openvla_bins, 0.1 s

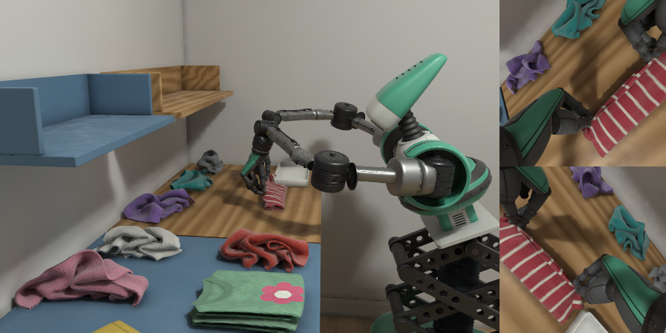R 62 37 1792, 38 90 22, -92 40 -3, 0, tips 17 43 124, 28 49 125, 3 43 123, -10 43 56, -22 42 51. L 39 83 1608, 38 92 13, 88 -31 -37, 0, tips 18 -41 126, 28 -50 126, 6 -47 125, -10 -43 56, -22 -42 51. Base. Camera 511, 0 -97 -23

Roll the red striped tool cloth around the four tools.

128 128 128 128 128 128 0 128 128 128 128 128 128 128 128 128 128 128 128 128 128 128 128 128 128 128 128 128 0 128 128 128 128 128 128 128 128 128 128 128 128 128 128 128 128 128 128
